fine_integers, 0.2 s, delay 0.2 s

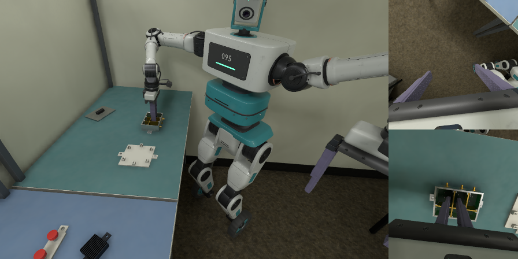R 306 -304 34, 0 0 -100, 68 73 0, 18. L 352 529 280, 0 0 -100, 0 -100 0, 128. Base. Camera 730 492 608, -54 -60 -59, -77 64 6
30629,-30369,3395,-11451,-29245,62,1801,35230,52885,28007,-31414,-25,-9,12800,0,0,0

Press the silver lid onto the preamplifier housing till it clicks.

30616,-30368,4345,-11461,-29240,70,1801,35223,52891,28022,-31414,-26,-12,12800,2,4,3
